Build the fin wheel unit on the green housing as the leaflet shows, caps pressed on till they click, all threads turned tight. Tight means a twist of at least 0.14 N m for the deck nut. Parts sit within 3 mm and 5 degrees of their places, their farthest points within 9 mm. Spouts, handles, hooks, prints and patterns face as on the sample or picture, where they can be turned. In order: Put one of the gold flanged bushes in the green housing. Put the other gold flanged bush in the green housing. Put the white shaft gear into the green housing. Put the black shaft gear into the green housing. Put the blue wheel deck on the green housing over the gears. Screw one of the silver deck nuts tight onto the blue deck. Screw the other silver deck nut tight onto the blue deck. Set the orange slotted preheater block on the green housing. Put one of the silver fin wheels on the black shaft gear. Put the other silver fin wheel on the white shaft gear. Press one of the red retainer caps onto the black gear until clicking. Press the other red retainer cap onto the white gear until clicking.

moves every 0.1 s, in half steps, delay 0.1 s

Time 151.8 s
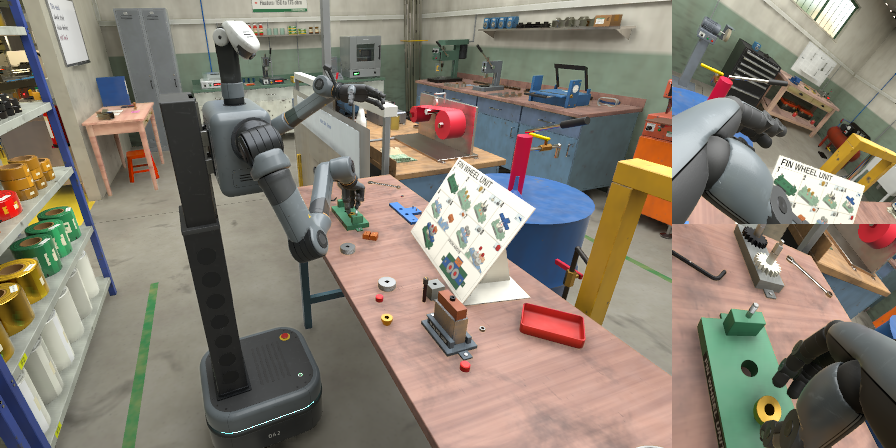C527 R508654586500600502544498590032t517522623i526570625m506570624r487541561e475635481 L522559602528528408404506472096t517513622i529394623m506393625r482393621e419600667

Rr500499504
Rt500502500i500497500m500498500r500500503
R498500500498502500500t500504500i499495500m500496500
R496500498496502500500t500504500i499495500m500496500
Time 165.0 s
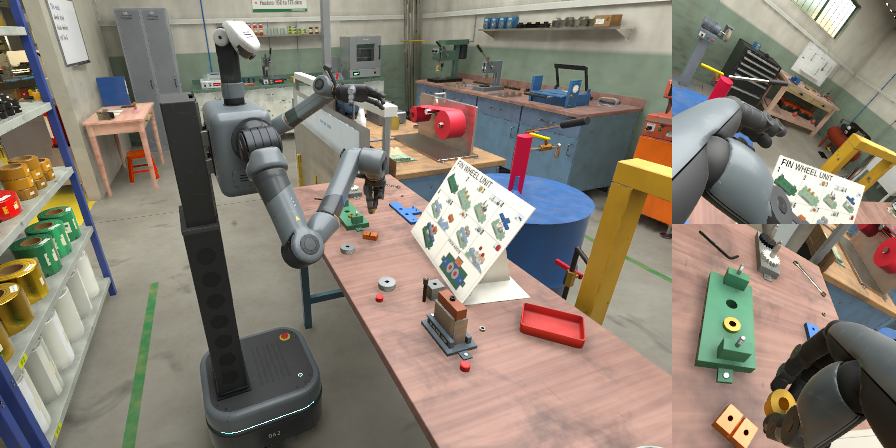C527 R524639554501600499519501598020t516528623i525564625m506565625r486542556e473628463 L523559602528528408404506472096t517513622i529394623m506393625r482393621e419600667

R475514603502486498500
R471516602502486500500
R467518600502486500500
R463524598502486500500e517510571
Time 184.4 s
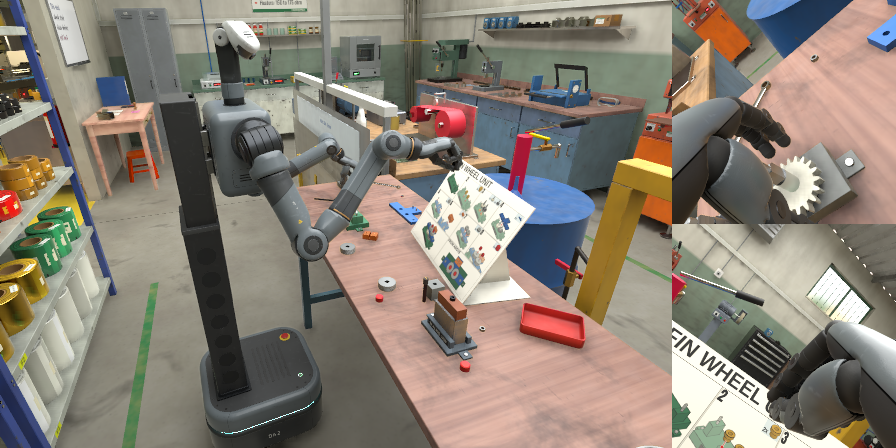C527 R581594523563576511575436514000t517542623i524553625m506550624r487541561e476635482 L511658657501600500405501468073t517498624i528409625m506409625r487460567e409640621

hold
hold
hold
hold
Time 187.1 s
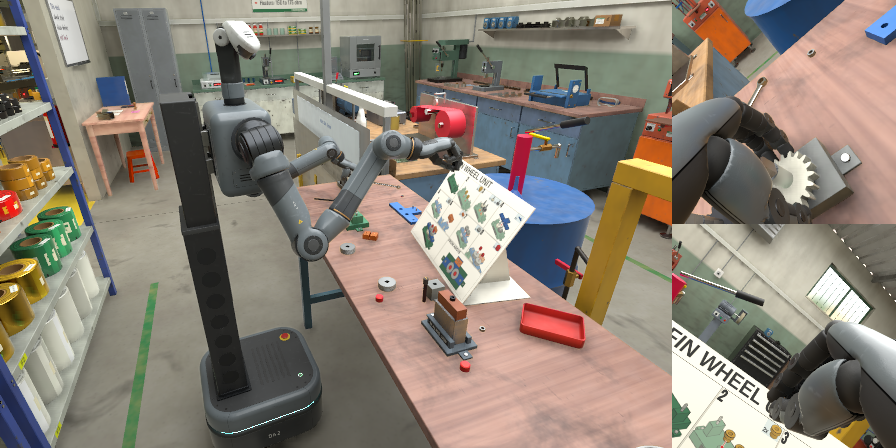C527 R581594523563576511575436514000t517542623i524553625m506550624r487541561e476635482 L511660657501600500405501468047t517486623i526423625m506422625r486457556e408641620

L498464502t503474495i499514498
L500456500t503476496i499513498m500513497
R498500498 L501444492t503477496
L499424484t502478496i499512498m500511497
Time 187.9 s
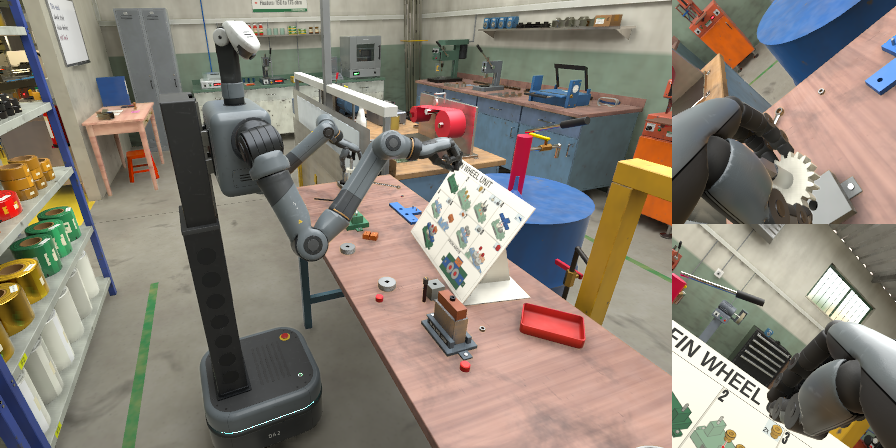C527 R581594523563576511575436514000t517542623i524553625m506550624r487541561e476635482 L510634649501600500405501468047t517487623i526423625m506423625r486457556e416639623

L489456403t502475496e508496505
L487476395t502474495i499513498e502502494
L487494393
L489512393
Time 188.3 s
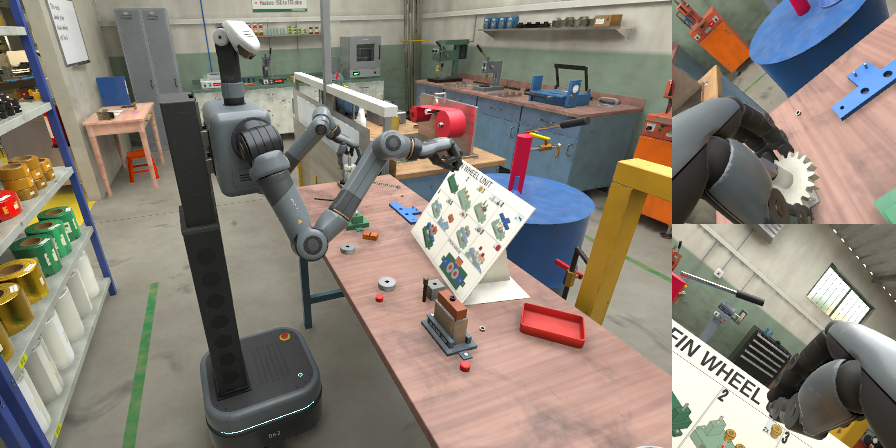C527 R581595523563576511575436514000t517542623i524553625m506550624r487541561e476635482 L507626627501600501405501468047t517486623i526423625m506423625r486457556e418639623

L489532397
L490552407t502476496i499512498
R500498500 L491570423
L492582443
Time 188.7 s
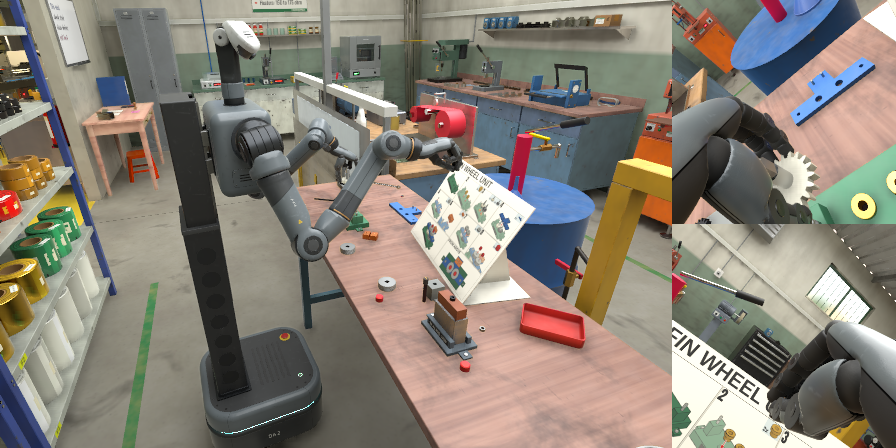C527 R581595523563576511575436514000t517542623i524553625m506550624r487541561e476635482 L505635606501600501405501468047t517486623i526423625m506423625r486457556e414641616

L494580466
L497560484t502477496m500511497
L498538494
hold
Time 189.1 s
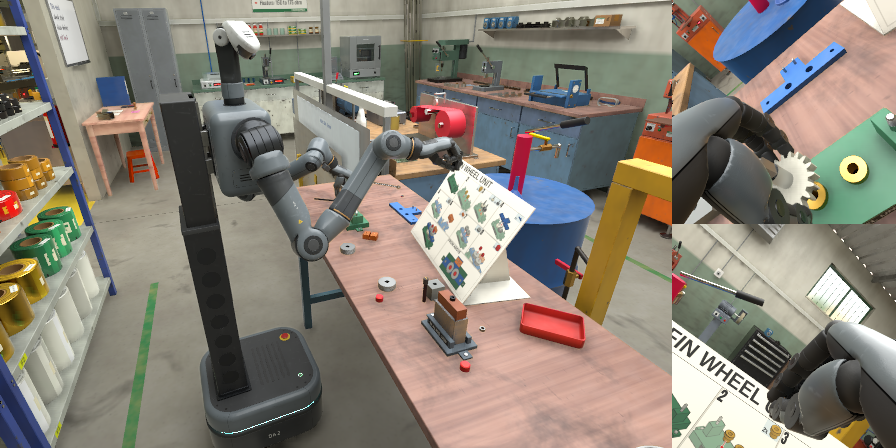C527 R581594523563576511575436514000t517542623i524553625m506550624r487541561e476635482 L504650599501600501405501468047t517486623i526423625m506423625r486457556e404642613

L500502500
hold
hold
L500506502502502498500
L500514502
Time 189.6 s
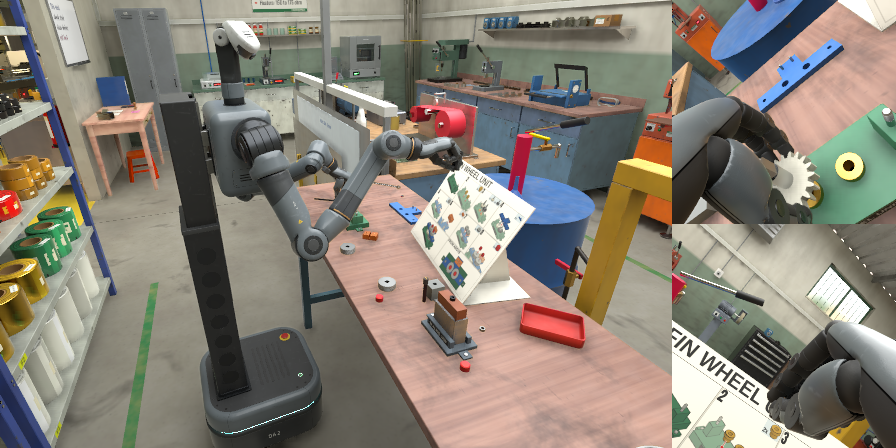C527 R581594523563576511575436514000t517542623i524553625m506550624r487541561e476635482 L504651599501600500405501468047t517486623i526423625m506423625r486457556e403642613

L500516500
L500512500
L500510500
L500510500
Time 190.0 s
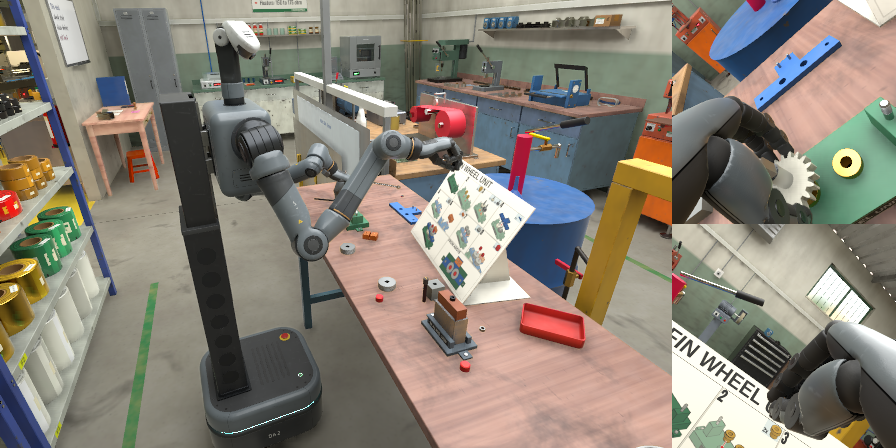C527 R581594523563576511575436514000t517542623i524553625m506550624r487541561e476635482 L504654600501600501405502469047t517486623i526423625m506423625r486457556e401642614

L500512500
L498518500
L498518500
hold
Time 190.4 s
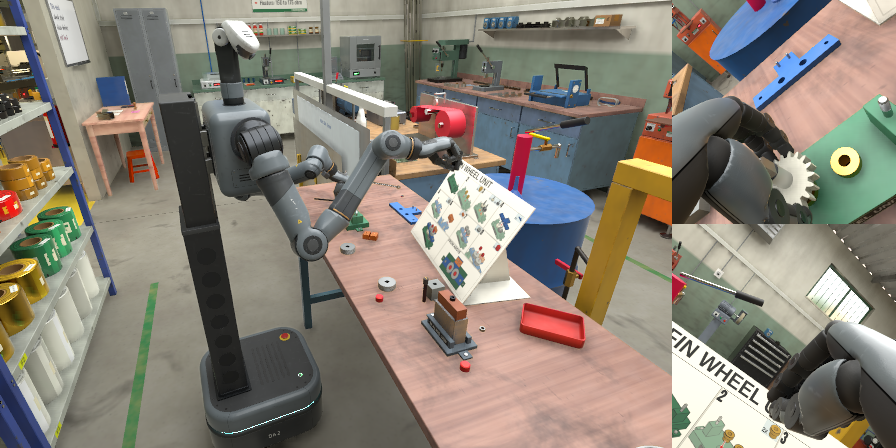C527 R581594522564576511575435514000t517542623i524553625m506550624r487541561e476635482 L504655599503600501405503469047t517486623i526423624m506423624r486457556e400642614

L500518502t502475495i499513498m500512497
hold
Lt502473495
L502518502500498504500t503472495i499514498m500513498
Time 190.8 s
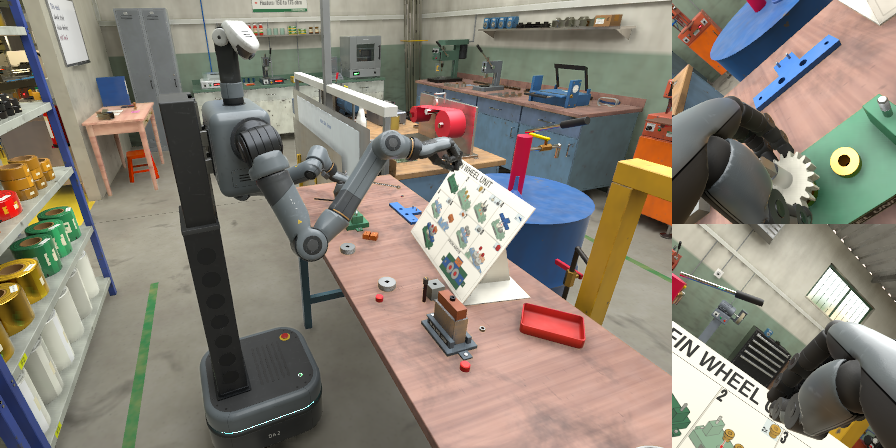C527 R581594522564576511575435514000t517542623i524553625m506550624r487541561e476635482 L504655599503600502405503469047t517487623i526424624m506423624r486457556e400642614

L502516502500494504500
L500516504500492504500i499513498
L498518504t503473495m500512497
L496518502500506502500t503475495i499512498m500511497
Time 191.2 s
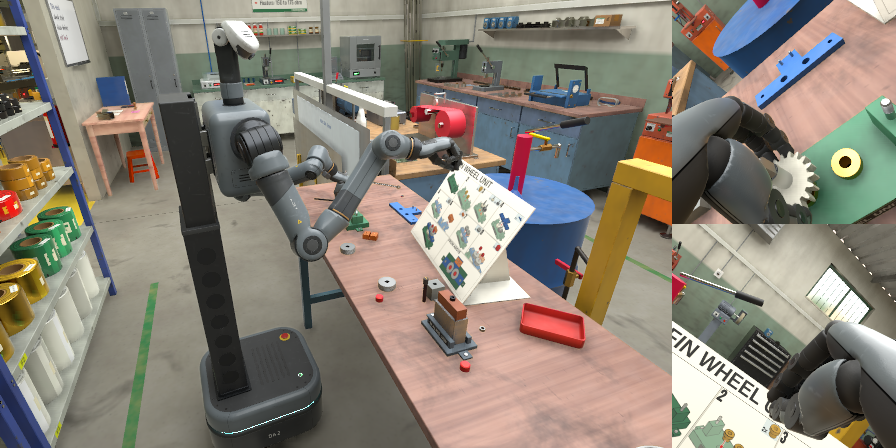C527 R581594522564576511575435514000t517542623i524553625m506550624r487541561e476635482 L504655600502600501406503466046t516487623i526424625m506424624r486457556e401642613

L496518498500516502500t503476496i499511498
L498518498500514504500t502477496m500510498
L502504498
L502498500500494500500
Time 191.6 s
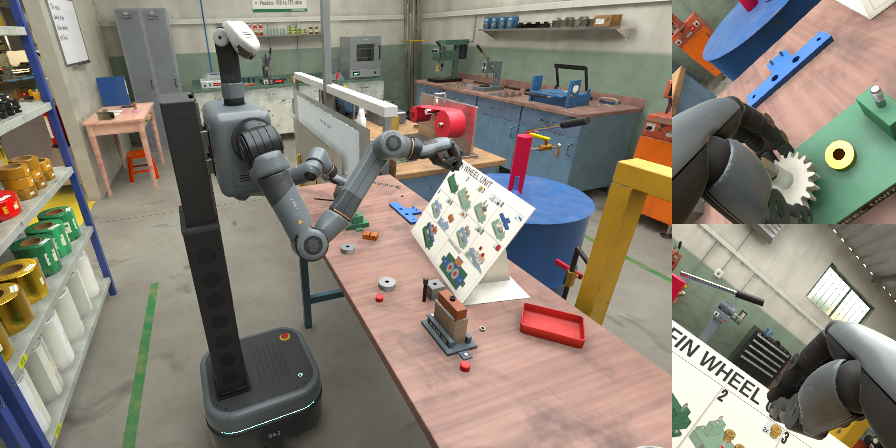C527 R581594523563576511575436514000t517542623i524553625m506550624r487541561e476635482 L504657599501600501404501473047t517487623i526423625m506423624r486457556e399642615

L502496502500486498500
L502498502500492500500
L500500500500502500500
hold
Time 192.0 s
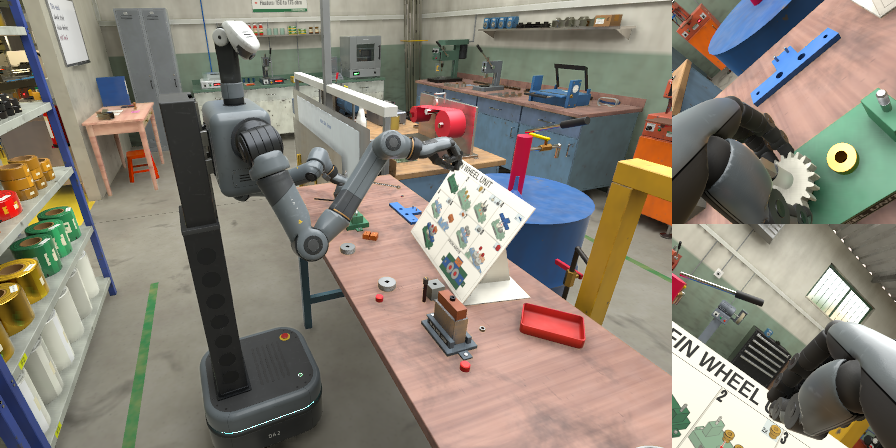C527 R581594523564576511575435514000t517542623i524553625m506550624r487541561e476635482 L504657600501600501405501468047t517487623i526424625m506423625r486457556e400642613

hold
hold
hold
hold
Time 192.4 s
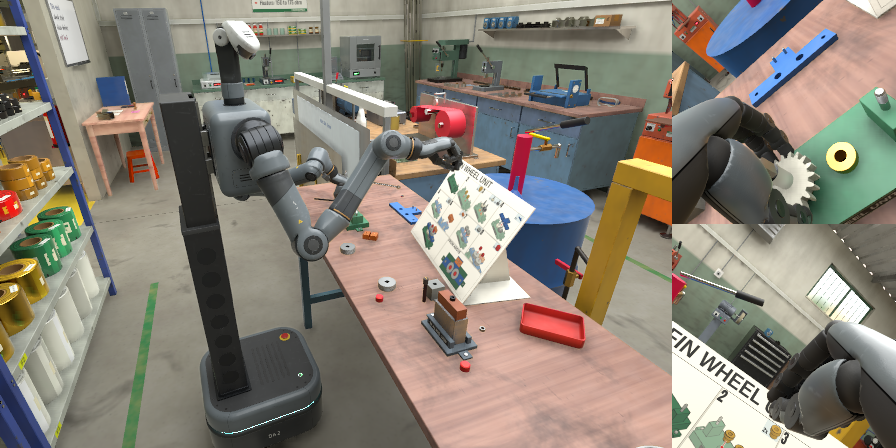C527 R581594523563576511575436514000t517542623i524553625m506550624r487541561e476635482 L504657600501600501405502469047t517487623i526424625m506423625r486457556e400642614

hold
hold
L502500500
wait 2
L502508500
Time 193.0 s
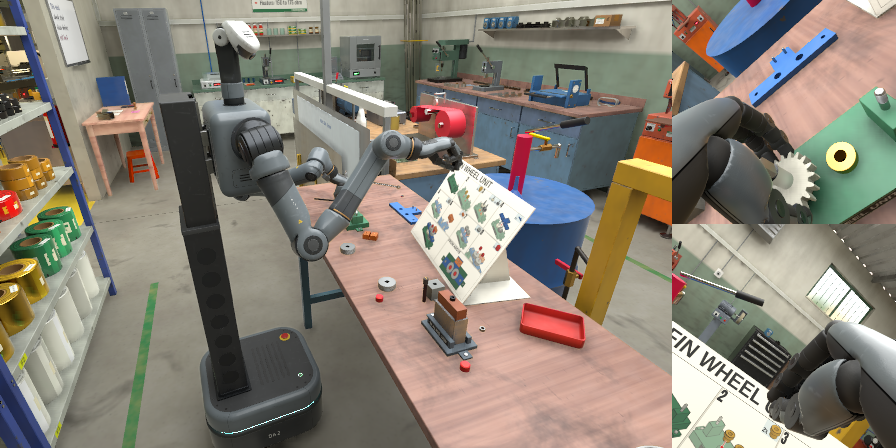C527 R581594523563576511575436514000t517542623i524553625m506550624r487541561e476635482 L504657600501600501405501469047t517487623i526424625m506423625r486457556e400642614

L500514500
L500512502
hold
hold
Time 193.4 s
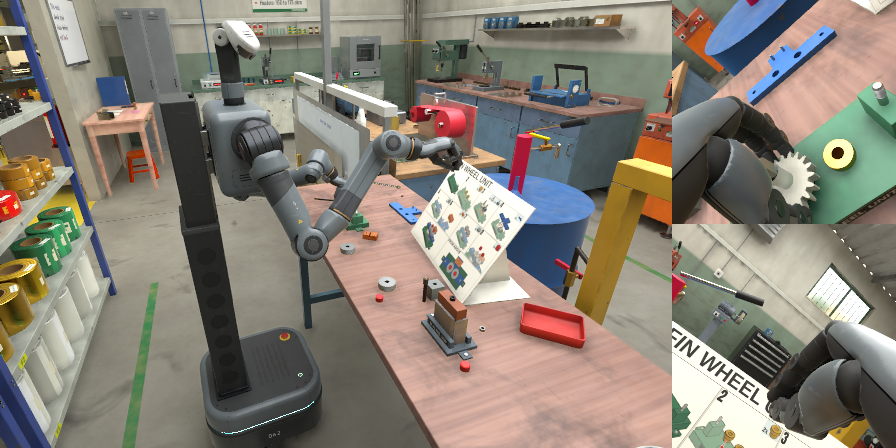C527 R581594523564576511575436514000t517542623i524553625m506550624r487541561e476635482 L504659600501600501405502469047t517487623i526424625m506423625r486457556e399642614

hold
Lt501488499i500505499m500505499
Lt500499500i500500501m500501500
Lt500501500i500499500m500499500
Lt500501500i500499500m500498500
R500500502t500502499 Lt500501500i500498500m500498500
Lt500502500i500497500m500497500
Lt500507500i501490500m500491500r500502504
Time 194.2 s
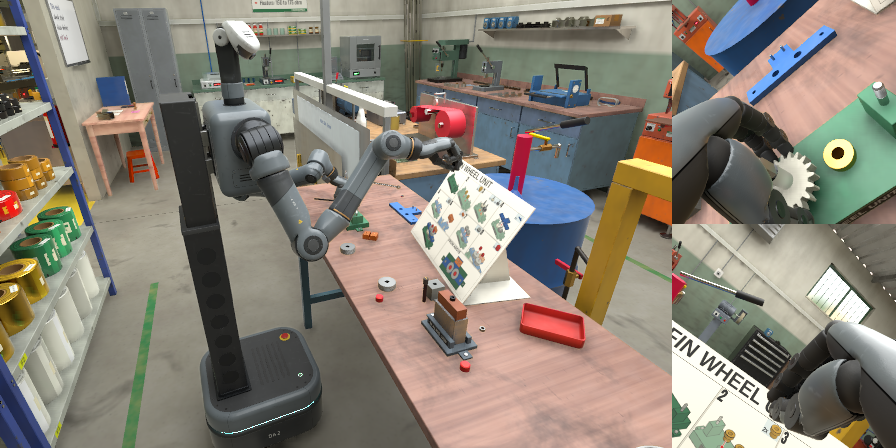C527 R581594523563576511575436514000t516542623i524553625m506550624r487541561e476635482 L504659600501600501405502469053t517490623i526421625m506420625r486457556e399642614

Lt500508500i501490500m500491500r500503506
Lt500504500i501494500m500494500r500502507
Lt499500500r500501506
L500492498t500498500r500500504
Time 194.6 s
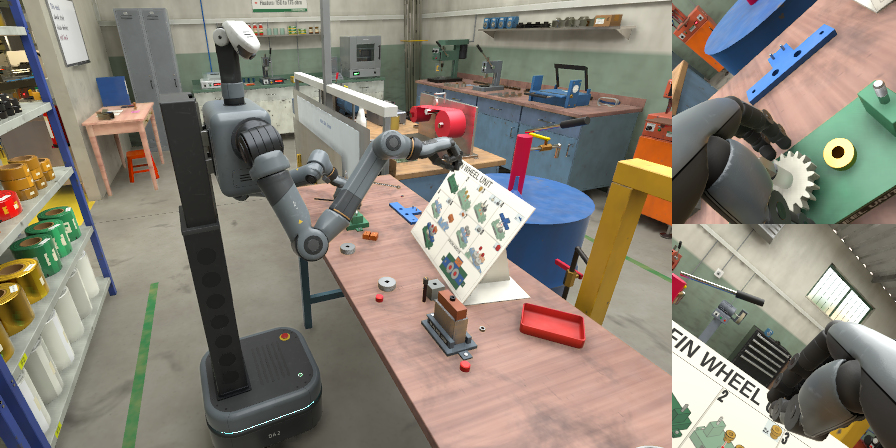C527 R581594523563576511575436514000t516541623i524552625m506550624r487541561e476635482 L504659600501600501405502469068t517497623i527412625m506412625r487460563e399642614

L500482498e510498507
L500468500r500500501
L500454502r500500501
L500446500
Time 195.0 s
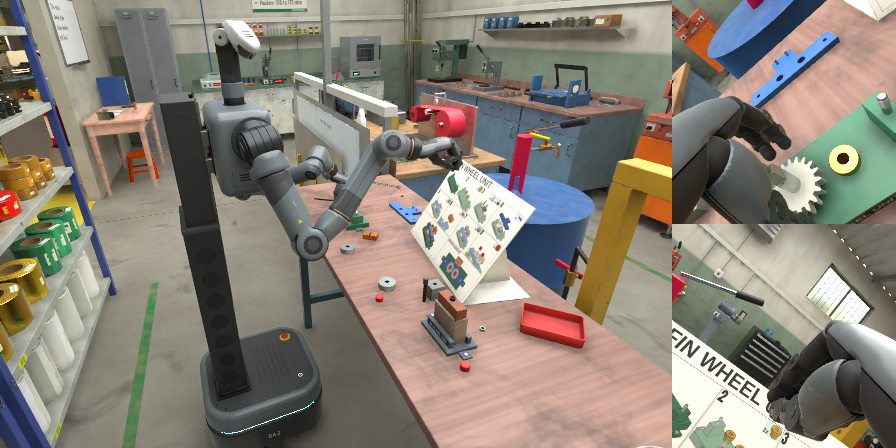C527 R581594523563576511575436514000t516541623i524552625m506550624r487541561e476635482 L504654600501600501405502469067t517495623i527412625m506412625r487460566e400642615

R500500498 L500444500
L500452500
Rt501503500i500497499 L500464500
L500476500
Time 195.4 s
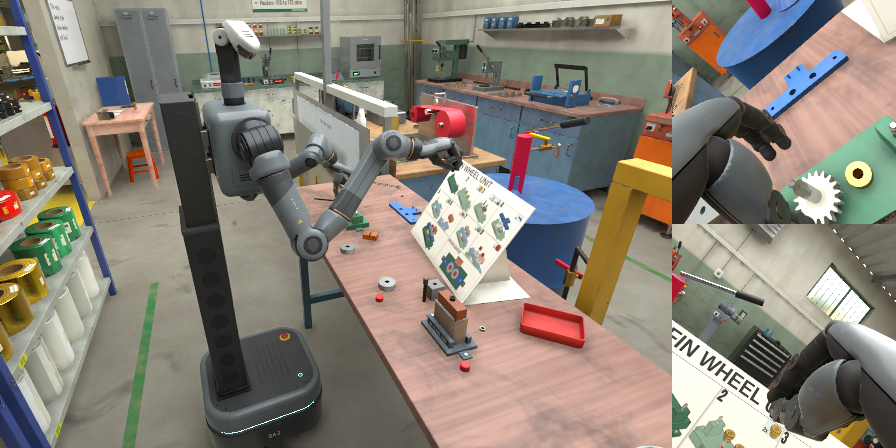C527 R581594523563576511575436514000t516541623i524552625m506550624r487541561e476635482 L504643600501600501405502469067t517495623i527412625m506412625r487460567e406642614

hold
hold
hold
L499490512500502500500t500503500i500497500m500496500
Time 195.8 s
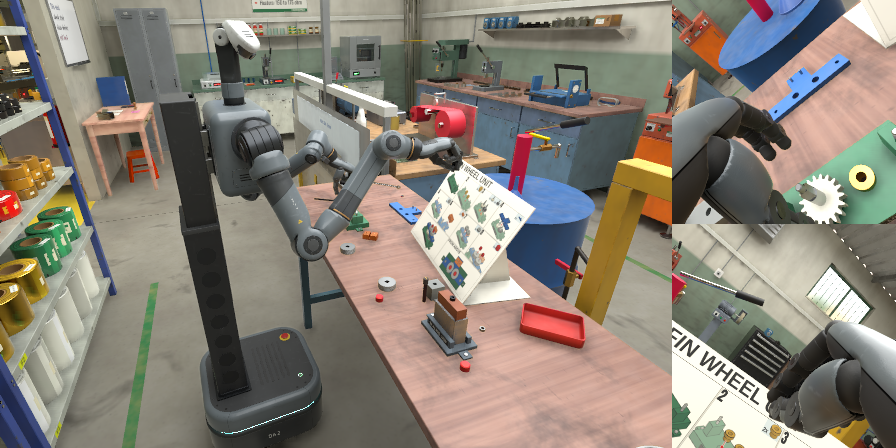C527 R581594523563576511575436514000t516542623i524553625m506550624r487541561e476635482 L504641600501600501405502469067t517495623i527412625m506412625r487460567e408642613

L498480528
Rt500502498 L494478552500504500500t500503500
Rr500500501 L493480574500504500500
Rt500502499 L490484590500506500500
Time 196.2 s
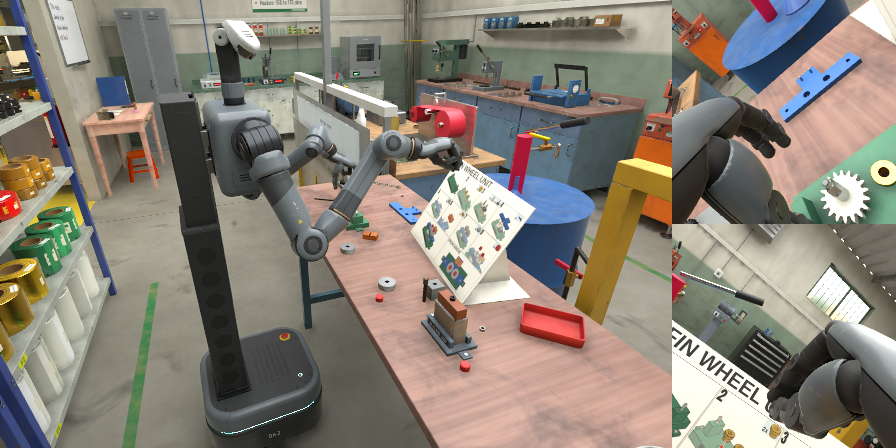C527 R581594522563576511575436514000t516542623i524553625m506550624r487541561e476635482 L504638608501600501404501471073t517498624i528409625m506408625r487460567e408642616

L490488596500506502500
L489492598500506502500
L489496598500504500500
Rr500500499 L489498598500504500500
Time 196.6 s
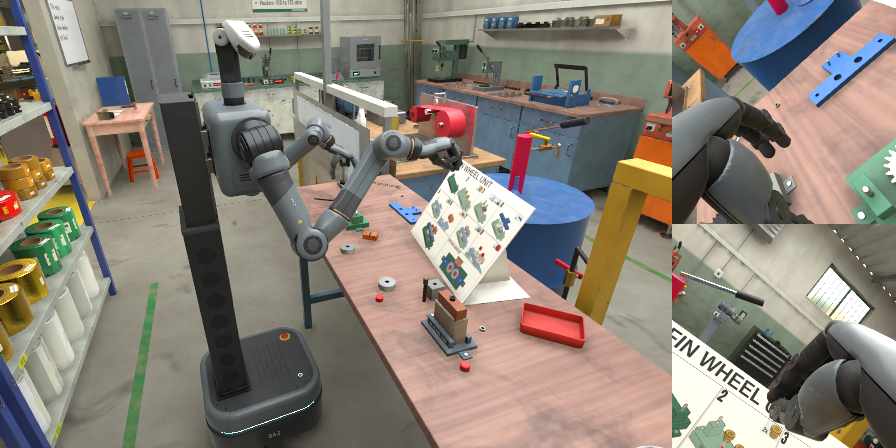C527 R581594523563576511575436514000t516541623i524552625m506550624r487542562e476635482 L501635629500600501403501476073t517498624i528409625m506408625r487460567e406640622

L489500600500506500500
L491502600500506500500
L491504598502504500500
L489506598502504500500
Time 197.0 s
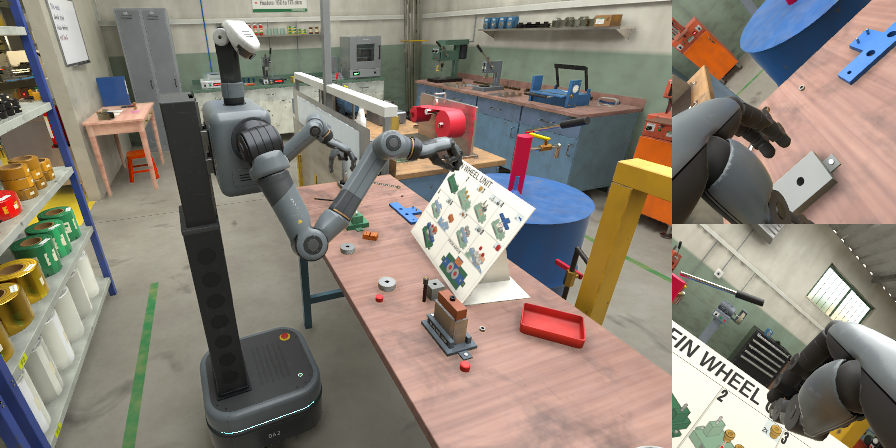C527 R581594523563576511575436514000t516541623i524552625m506550624r487541561e476635482 L499636650500600500402500480073t517498624i528409625m506408625r487460567e404638628

L489510598500506500500
Rt501503499 L490514592500506500500
L491518580500504500500
L494520556500504500500
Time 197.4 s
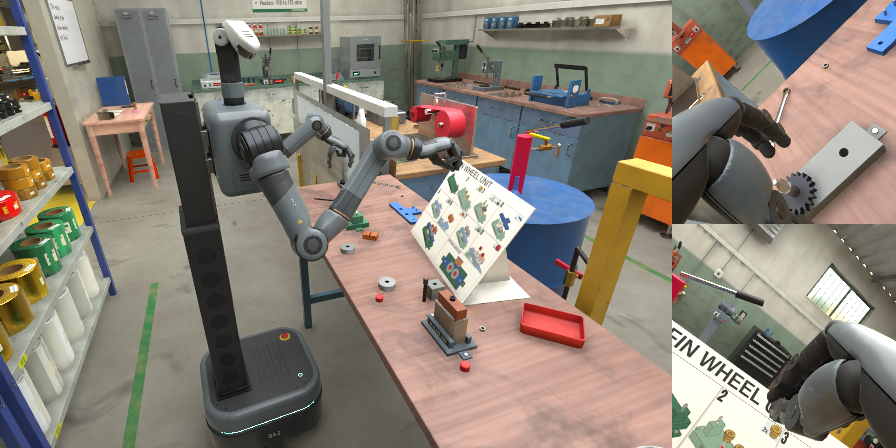C527 R581594523563576511575436514000t516541623i524552625m506550624r487541561e476635482 L497638670500600500401500484073t517498624i528409625m506408625r487460567e403635635

L498520532
L499512514
hold
hold
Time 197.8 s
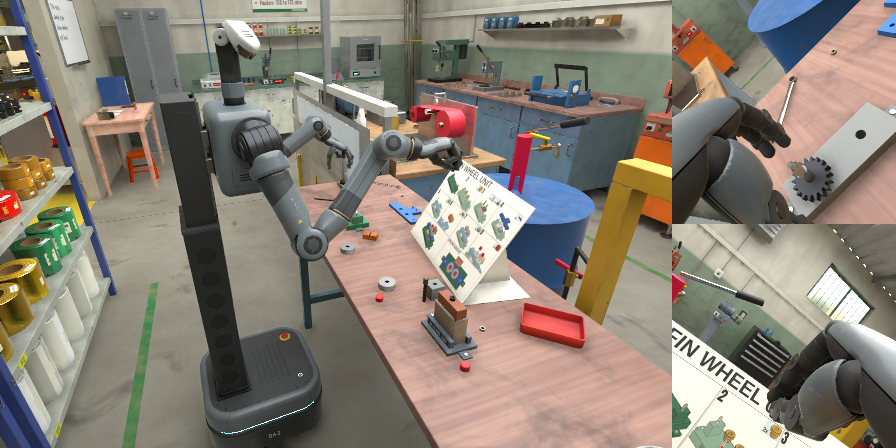C527 R581594523563576511575436514000t516541623i524552625m506550624r487541561e476635482 L496641677500600500401500485073t517498624i528409625m506408625r487460567e403634637

hold
hold
Ri500498499 L512512501
L526524504
Rt500502499 L534532506
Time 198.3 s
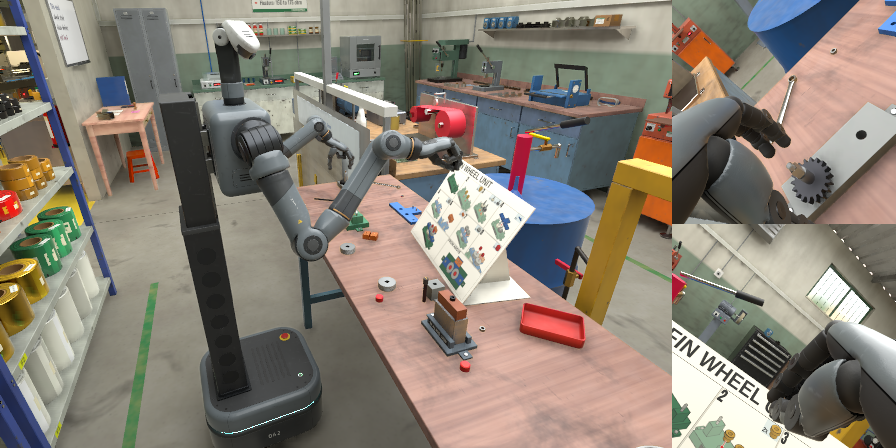C527 R581594523564576511575436514000t516542623i524552625m506550624r487541561e476635482 L498643677500600500401500485073t517498624i528409625m506408625r487460567e403634637

L534538504
L522542501
L508542501502500498500
L500542500
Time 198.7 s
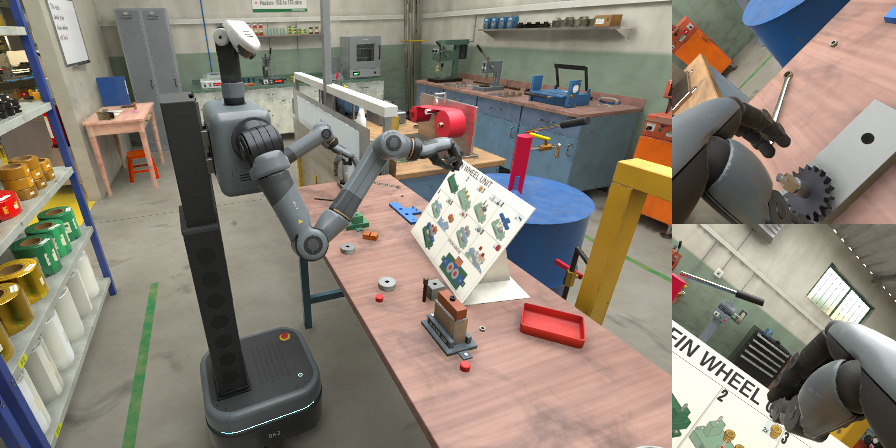C527 R581594523563576511575436514000t516541622i524552625m506550624r487541561e476635482 L504652678500600500401500485073t517498624i528409625m506408625r487460567e407634637

L498540500
R500500502 L498532500
L500522500
R500500500 L500510500
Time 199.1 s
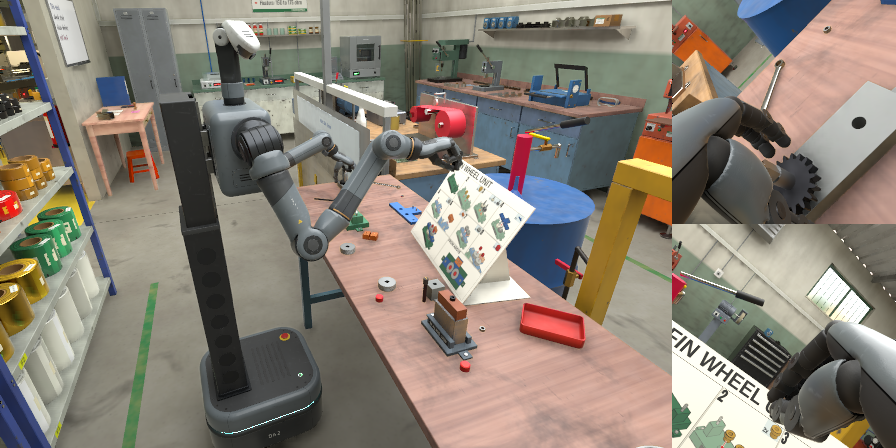C527 R581594523563576511575436514000t516541622i524552625m506550624r487541561e476635482 L504659678500600501401500485073t517498624i528409625m506408625r487460567e405635635

hold
Rt501503500i500497499
hold
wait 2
Lt500494500i500505500m500505500
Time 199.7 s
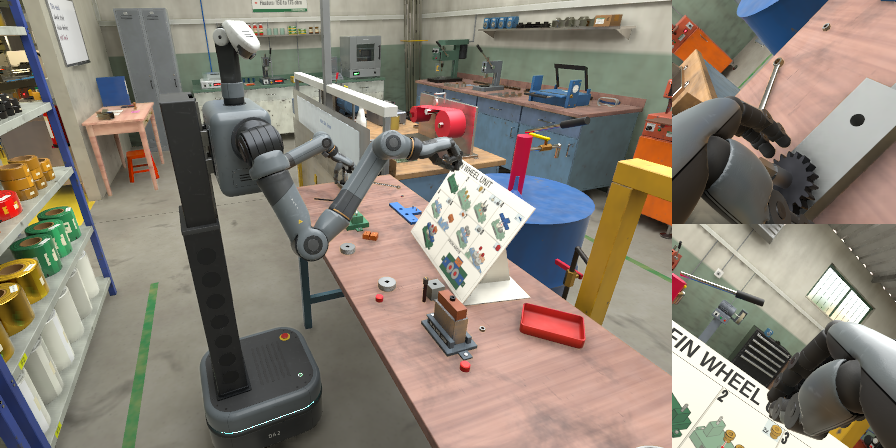C527 R581594523563576511575436514000t516542623i524552625m506550624r487541561e476635482 L504660678500600501401501485073t517498624i528409625m506408625r487460567e405635634

Lt500488500i499510500m500511500
Lt500488500i499511500m500512500
Lt500489500i499511500m500512500
Lt501492499i500503499m500503499r500500499
